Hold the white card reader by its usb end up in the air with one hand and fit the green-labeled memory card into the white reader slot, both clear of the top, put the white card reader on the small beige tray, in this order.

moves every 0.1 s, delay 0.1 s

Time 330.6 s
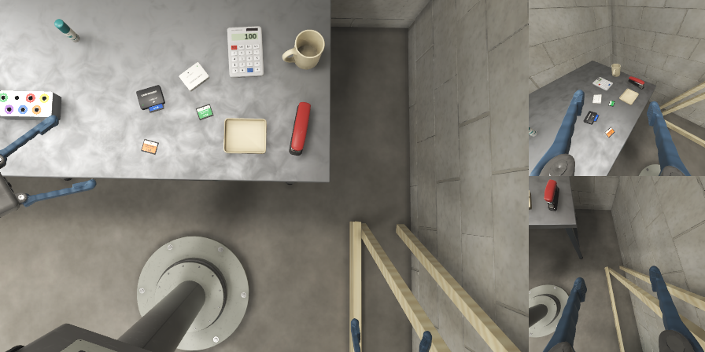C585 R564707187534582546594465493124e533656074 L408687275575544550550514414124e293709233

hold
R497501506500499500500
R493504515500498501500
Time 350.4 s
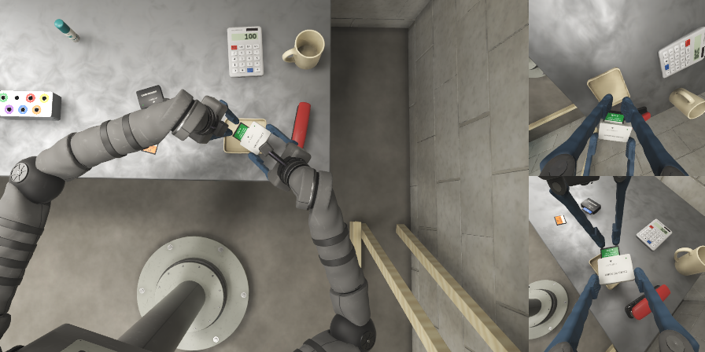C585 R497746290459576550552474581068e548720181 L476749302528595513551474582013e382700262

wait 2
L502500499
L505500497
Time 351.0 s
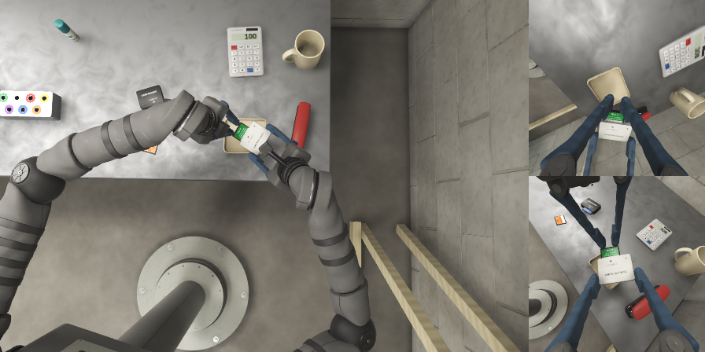C585 R497746290459576550552474581068e548720181 L477749301528595513551474582013e383700262

L507500496
L507500496
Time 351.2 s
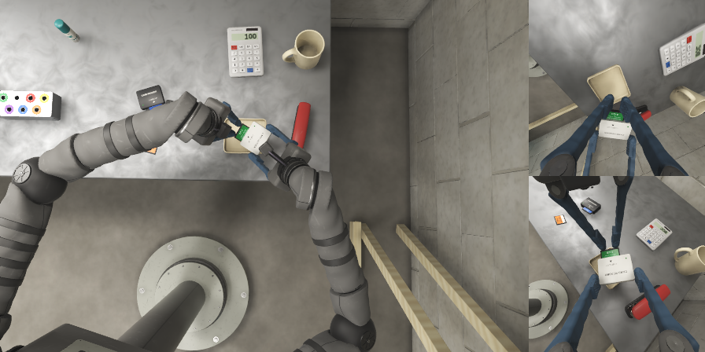C585 R497746290459576550552474581068e548720181 L478749300528595513551474582013e383700261

L507500495
L508500494
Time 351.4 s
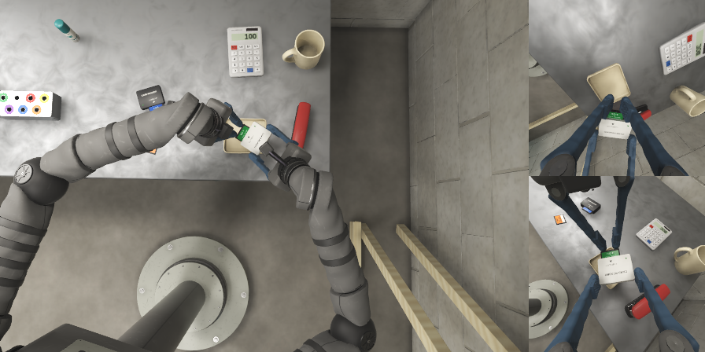C585 R497746290460576550552474581068e548720181 L479749300528595513551474582013e384700261

L509500493
L510500493
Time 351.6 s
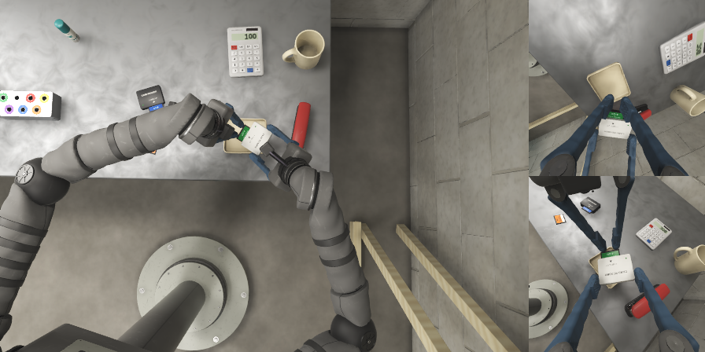C585 R498746290460577550552474581068e548720181 L480749300527595513551474582013e385700261

hold
R496500501501499501500
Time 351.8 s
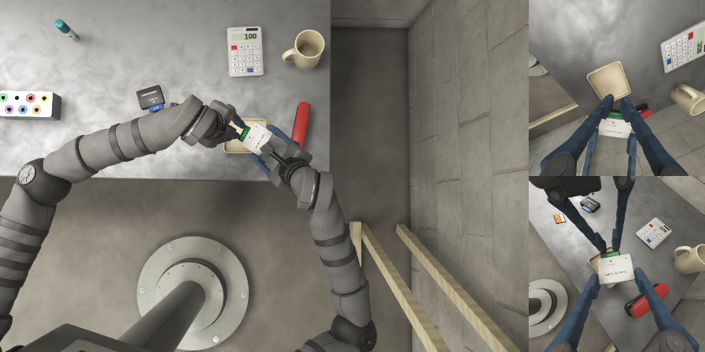C585 R498746290460577550552474581068e548720181 L481749299527595514551474582013e386700261

L501500498
L497500500
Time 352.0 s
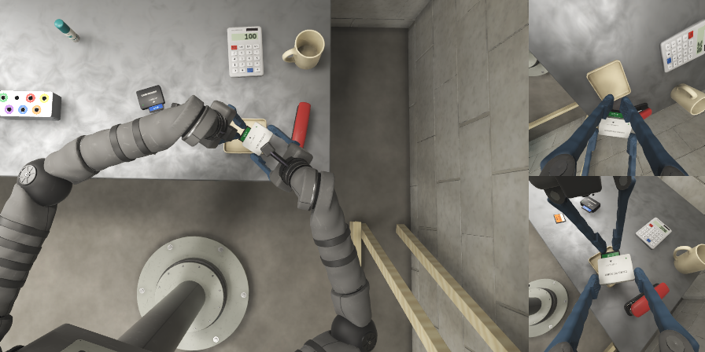C585 R498746290460577550552474581068e548720181 L481749299527595514551474582013e386700261

L495500502
L495501502499500500537
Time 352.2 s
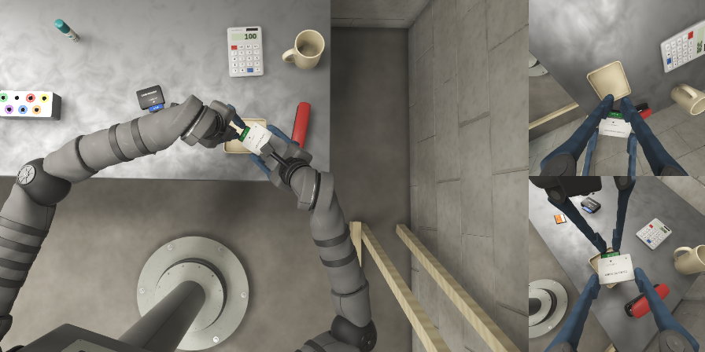C585 R498746290459576550552474581068e548720181 L481749299528595513551474582013e386700261

L497501502
L498501501500500500500
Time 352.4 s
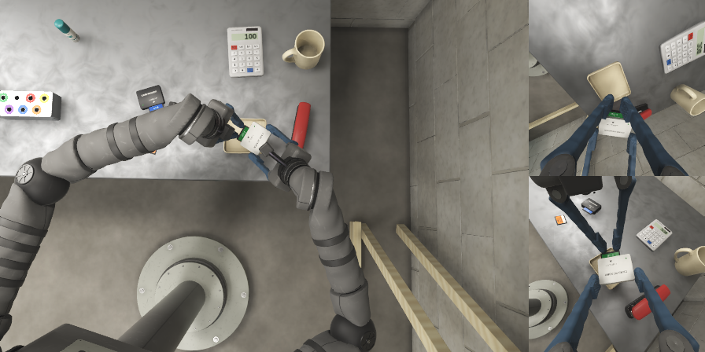C585 R497746290459576550552474582068e548720181 L480749300528595513551474582013e385700261

L499500501
hold
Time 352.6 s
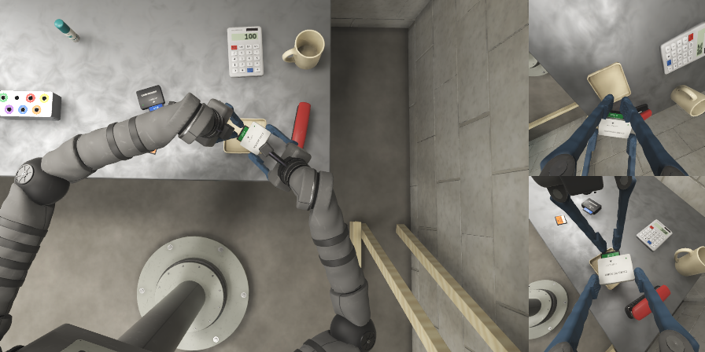C585 R497746290459576550552474582068e548720181 L480749300528595513551474582020e385700261

hold
hold
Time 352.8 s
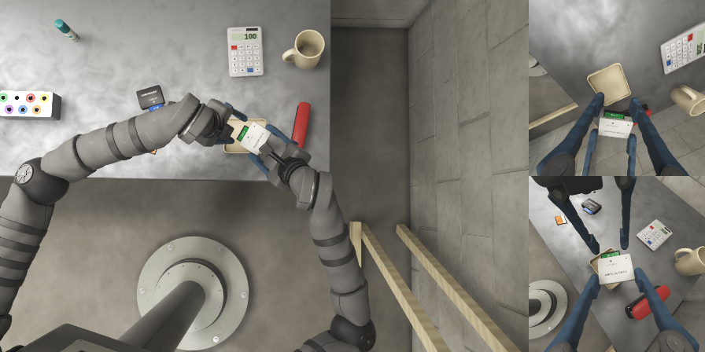C585 R497746290459576550552474582068e548720181 L479749300528595513551474582050e385700261

hold
L505499496
L510498492500500500489
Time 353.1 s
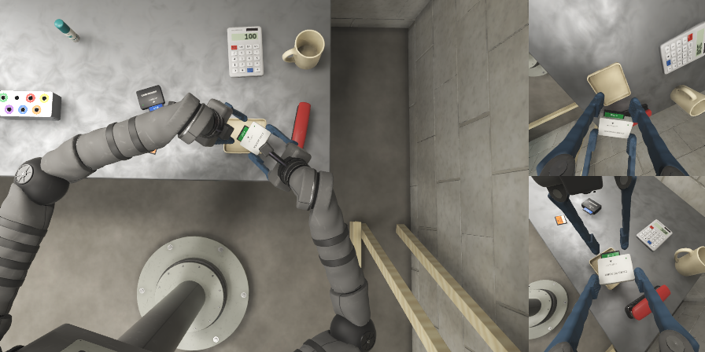C585 R497746290459576550552474582068e548720181 L479749300528595513551474582050e385700261

L510498492
L506499495
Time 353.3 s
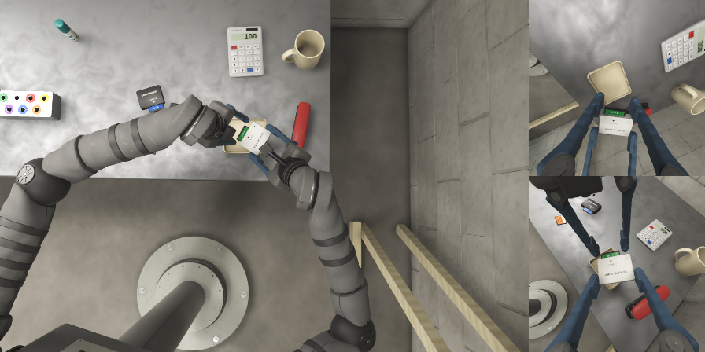C585 R497746290459576550552474582068e548720181 L481749298528595513551474582050e386700261

hold
hold
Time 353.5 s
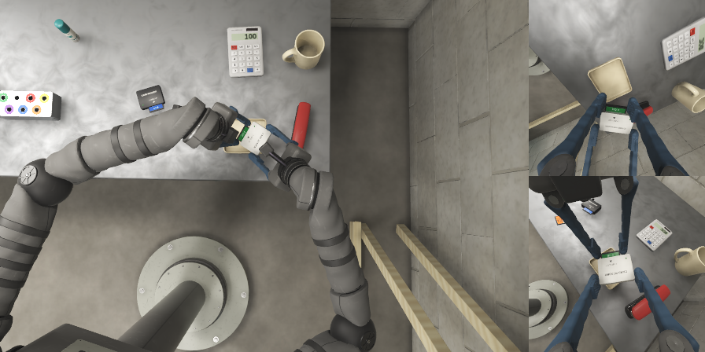C585 R497746290459576550552474582068e548720181 L482748298528595513551474582042e387699260

hold
L501500500500499500496
L500500500
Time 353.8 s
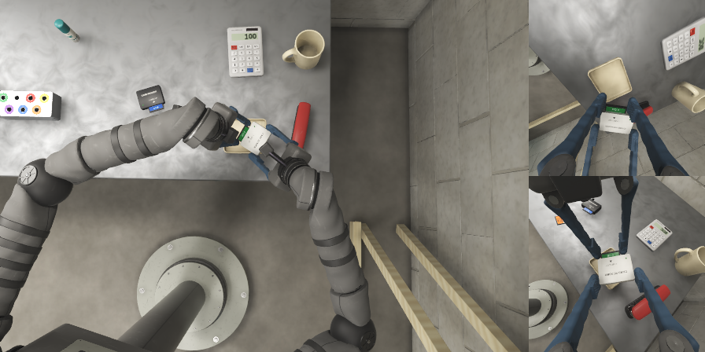C585 R497746290459576550552474582068e548720181 L482748298528595513551474582041e387699260

hold
L499500501
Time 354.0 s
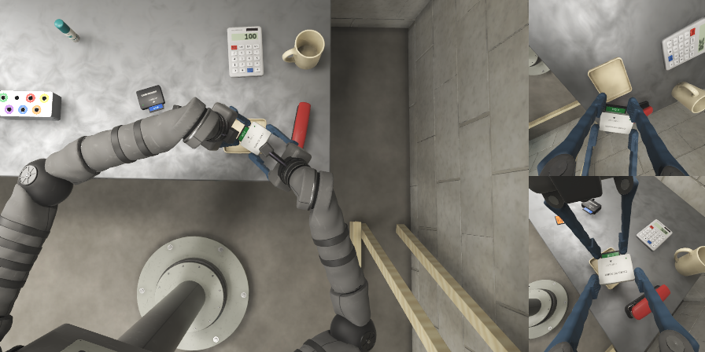C585 R497746290459576550552474582068e548720181 L482749298527595513551474582041e387699260

L498500501
L498500501
hold
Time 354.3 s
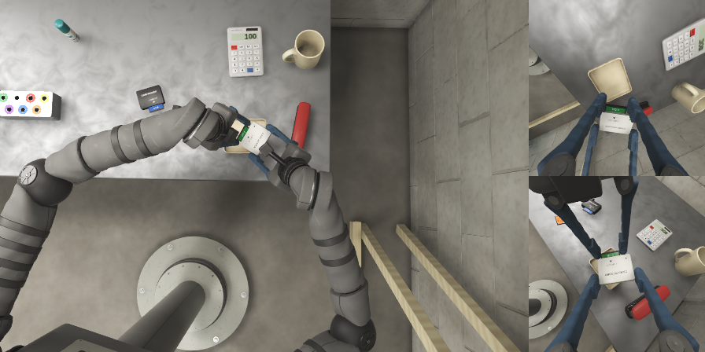C585 R497746290459576550552474582068e548720181 L482748298527595513551474582041e387699260

hold
L499500501500500500500
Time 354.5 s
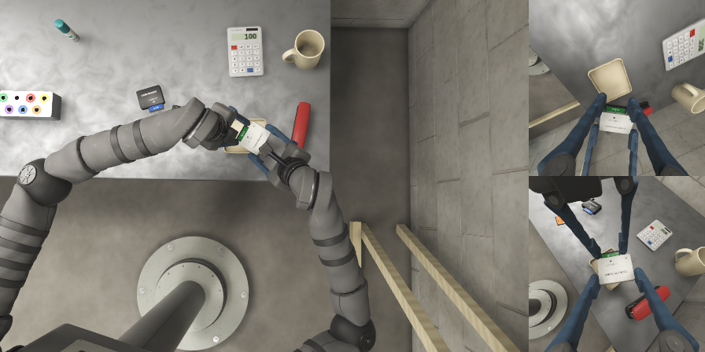C585 R497746290459576550552474582068e548720181 L482748298528595513551474582041e387700261

hold
hold
L499500501500500500510
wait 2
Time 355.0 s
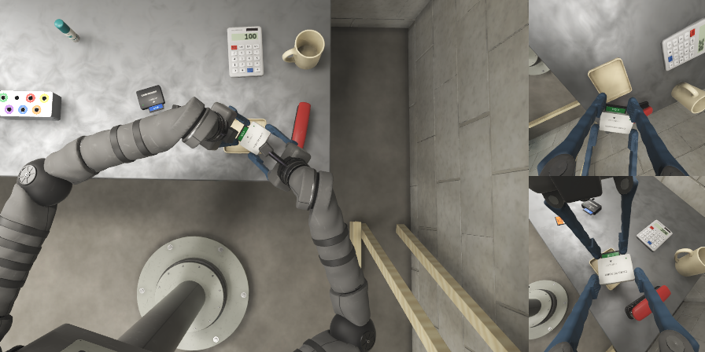C585 R497746290459576550552474582068e548720181 L482748298528595513551474582041e386700261

hold
hold
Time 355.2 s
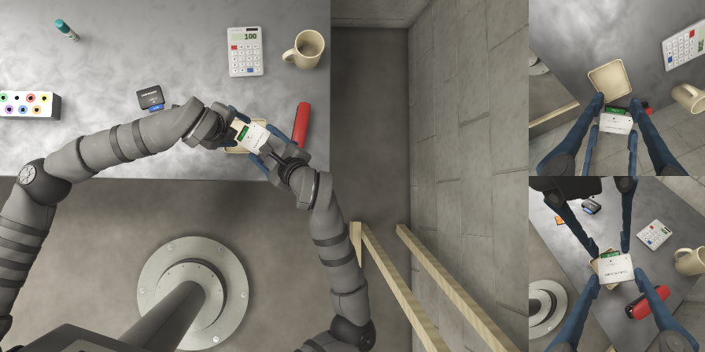C585 R497746290459576550552474582068e548720181 L482749298528595513550474582051e386700261

hold
L497500502
L492500505
R498500501499503501500 L483500510501500500500
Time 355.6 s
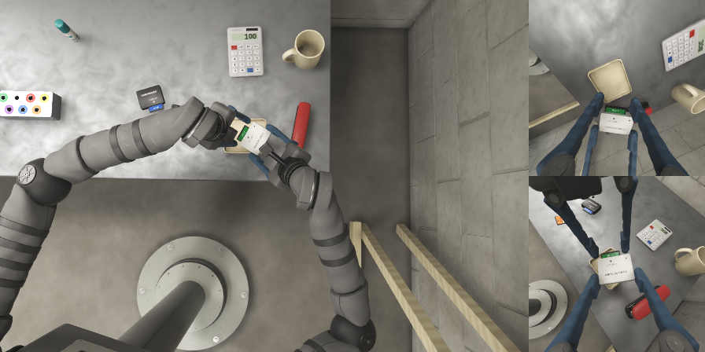C585 R497746290459576550552474582068e548720181 L482748298528595513551474582051e386700261

R495502502499507502500 L475500516502499501500
R490504503498513503500 L466497520505498502500
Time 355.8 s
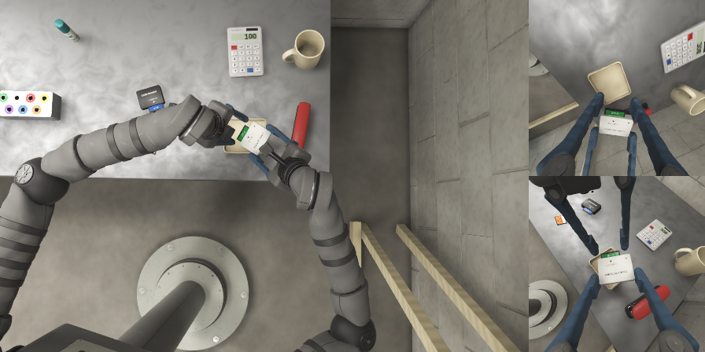C585 R497746290459576550552474581068e548720181 L479748300528595514551474582051e384700261

R486506505498519504500 L460492522507497503500
R483509506498524506500e488519503 L458487520509497503500
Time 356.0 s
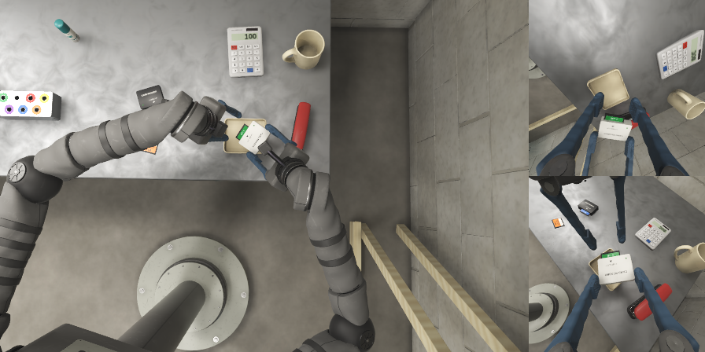C585 R496747291461576552558476578068e547721181 L474748303527595516550472582051e380700262

R481512506497528507500 L460483517508497503500
R482515506497531508500 L466483513507498503500e470485506
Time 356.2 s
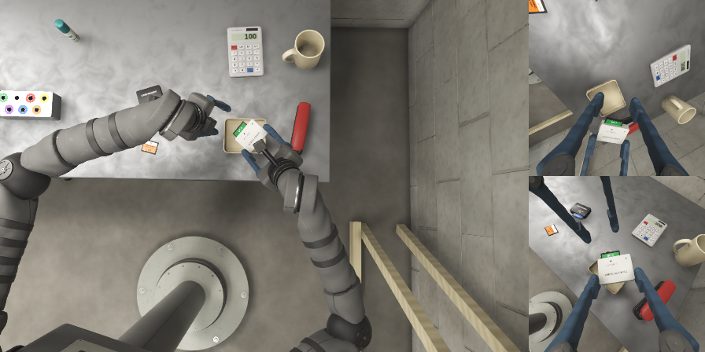C585 R493748292466576555568479571068e546724182 L467746306525595521549469581051e374698264

R483518505497532508500 L473485510506498502500e476484504
R486521505497532508500e486512509 L482490506504499502500
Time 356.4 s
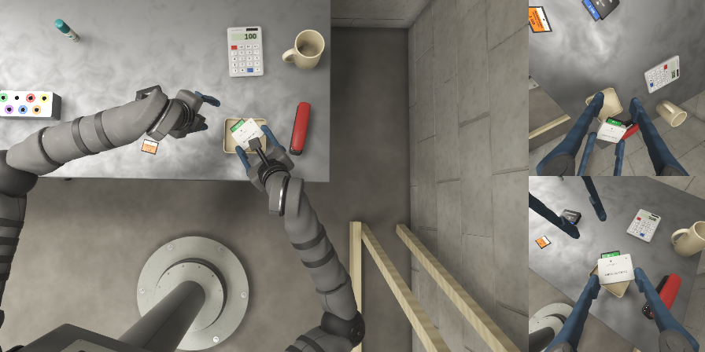C585 R490750293472575559580484558068e543727183 L461743309523594526548466581051e368696265

R488522504497532508500e489504511 L490494503
R490523503497531507500e496491514 L496498501
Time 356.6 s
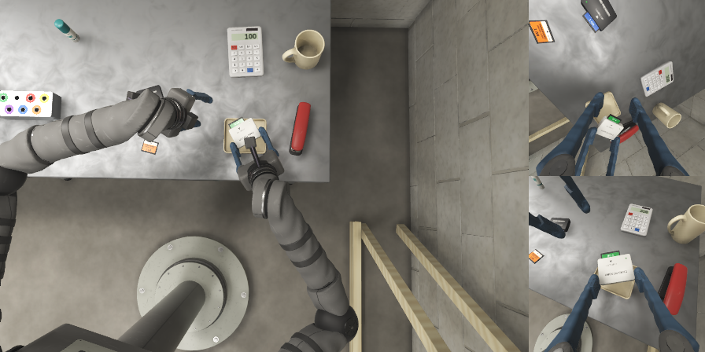C585 R487754293480576562590489543068e540730184 L457741310522593529548464580051e365694265

R493522502497529507500e503475517
R496519501497525506500e508465518
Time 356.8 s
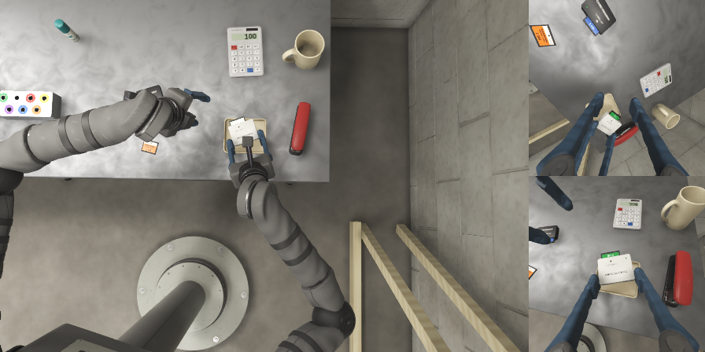C585 R485758294488576564596493526068e539730186 L457741310521593529548464580051e364693265

R500516501498520505500e508463517
R501514500498514504500e505471513
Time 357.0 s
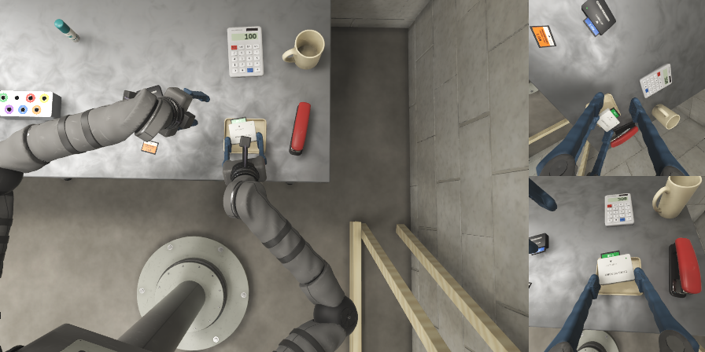C585 R484761294495577564599497511068e540725189 L456741310521593529548464580051e364693265

R501511500499508503500e503483508
R501507499499504502500e501491504
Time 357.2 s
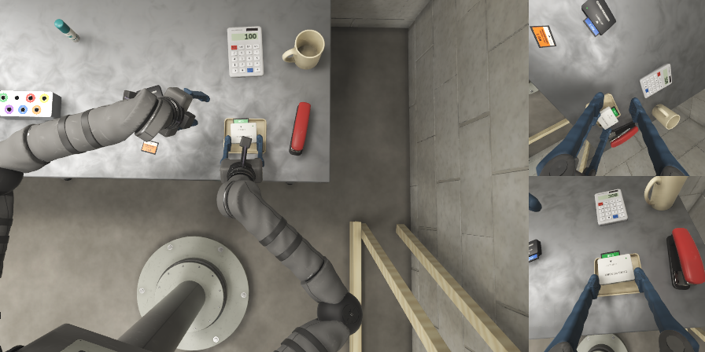C585 R484763294499577564600499503068e541719191 L456741310521593529548464580051e364693265

R500504499e501493502
R500502500e501494502
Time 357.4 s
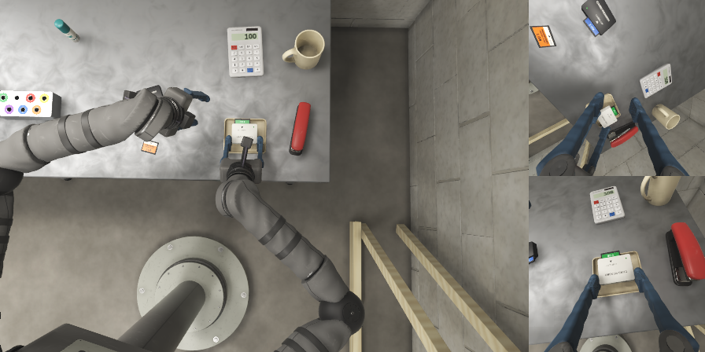C585 R485765294501578563600501498068e541717192 L456741310521593529548464580051e364693265

hold
hold
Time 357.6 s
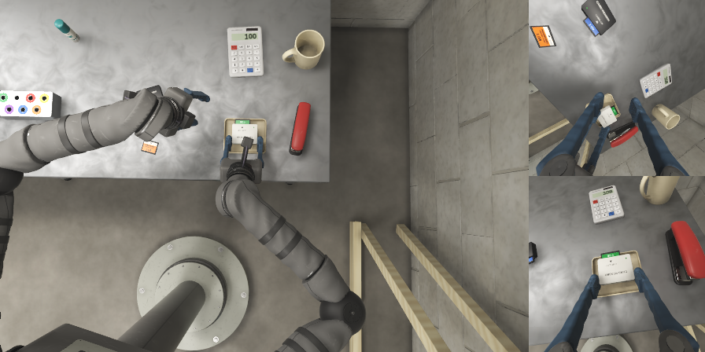C585 R485765294501578563600501498068e541716192 L456741310521593529548464580051e364693265

hold
R500504500
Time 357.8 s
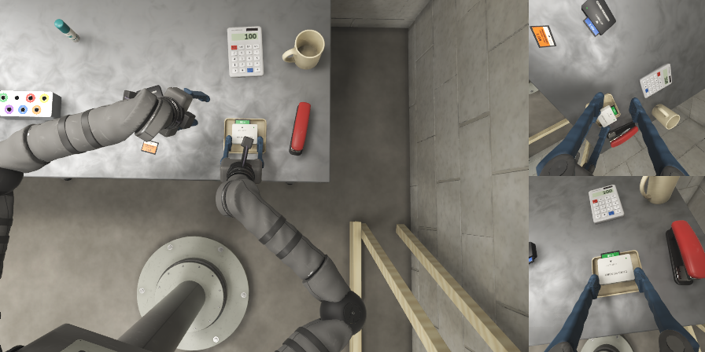C585 R485766294501578563600501498068e542716193 L456741310521593529548464580051e364693265

R499509500
R499515500e499504499
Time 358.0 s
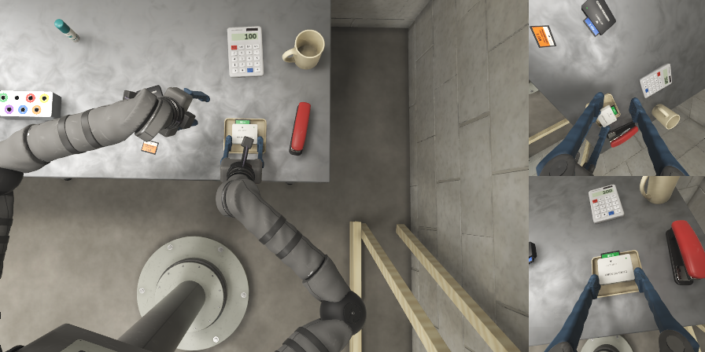C585 R485766294501578563600501498068e542716193 L456741310521593529548464580051e364693265

R499518500e499501500
R500517500e500499501
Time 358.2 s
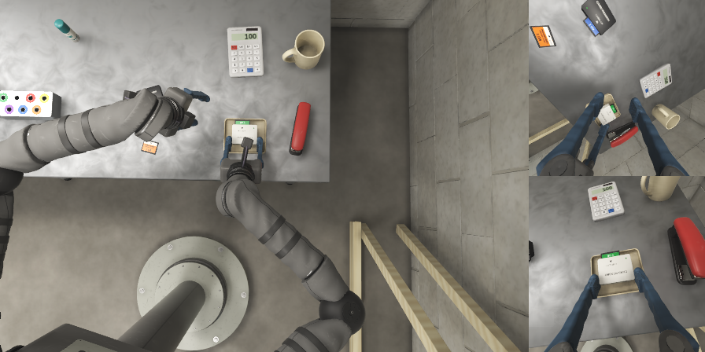C585 R484769294501578563600501498068e541717192 L456741310521593529548464580051e364693265

R500513500e500499501
R500509499e500499500
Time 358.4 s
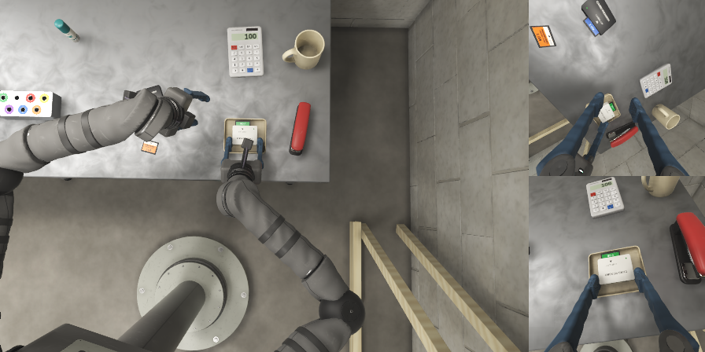C585 R484772294501578563600501498068e541717193 L456741310521593529548464580051e364693265

R500506500500500500510
R500503500500500500508
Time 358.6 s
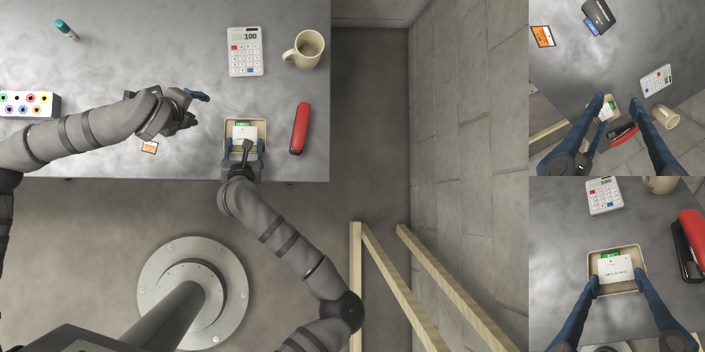C585 R484773294501578563600501498068e541717193 L456741310521593529548464580051e364693265

R500503500500500500500
hold
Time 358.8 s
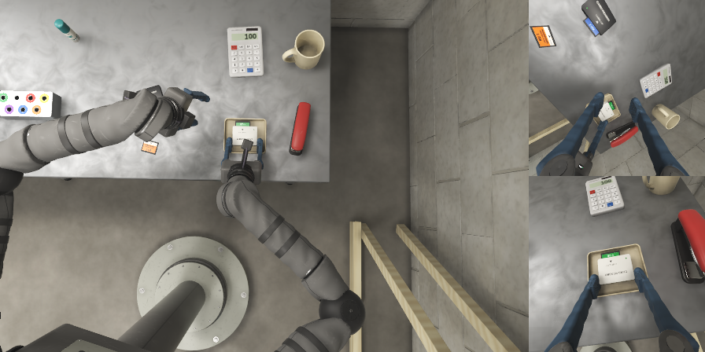C585 R484773294501578563600500498073e541716193 L456741310521593529548464580051e364693265

hold
R500503499500500500497
